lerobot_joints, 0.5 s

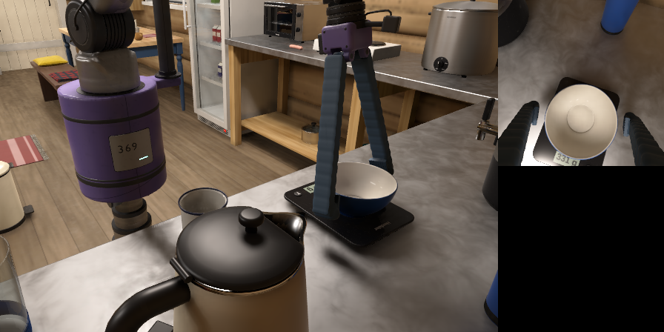R joints -16 37 99 -2 33 8, 797 215 64, 20 4 -98, 17 -98 0, 190. Torso joints 196. Camera 1178 -330 436, -72 53 -45, 59 80 0
{"j1.pos": -16.3, "j2.pos": 36.9, "j3.pos": 98.7, "j4.pos": -2.3, "j5.pos": 32.6, "j6.pos": 8.1, "grip.pos": 100, "t1.pos": 195.8}

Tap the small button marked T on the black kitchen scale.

{"j1.pos": -16.4, "j2.pos": 31.4, "j3.pos": 98.0, "j4.pos": -1.9, "j5.pos": 38.8, "j6.pos": 7.7, "grip.pos": 100, "t1.pos": 195.8}
